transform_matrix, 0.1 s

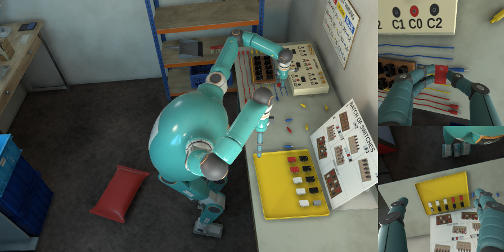R 319 -190 1153, 0 0 -100, 0 100 0, 126, tips 0 -75 146, 12 74 147, -12 74 147. L 431 438 903, -2 19 -98, 12 -97 -19, 17, tips 0 17 145, 12 -16 146, -12 -17 145. Base. Camera 299 -1040 2188, -20 64 -74, 98 17 -12
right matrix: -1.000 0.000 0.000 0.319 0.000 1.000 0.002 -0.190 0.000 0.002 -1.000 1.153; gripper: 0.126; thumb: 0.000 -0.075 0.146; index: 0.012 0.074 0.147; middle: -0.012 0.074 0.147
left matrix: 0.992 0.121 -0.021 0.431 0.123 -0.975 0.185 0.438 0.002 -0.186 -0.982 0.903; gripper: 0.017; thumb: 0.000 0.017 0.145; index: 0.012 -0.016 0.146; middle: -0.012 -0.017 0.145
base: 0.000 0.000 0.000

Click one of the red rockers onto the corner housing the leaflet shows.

right matrix: -1.000 0.000 0.000 0.320 0.000 1.000 0.001 -0.190 0.000 0.001 -1.000 1.153
left matrix: 0.992 0.121 -0.022 0.417 0.123 -0.969 0.212 0.500 0.004 -0.213 -0.977 0.903; gripper: 0.002; thumb: 0.000 -0.011 0.130; index: 0.012 0.007 0.135; middle: -0.012 0.005 0.136
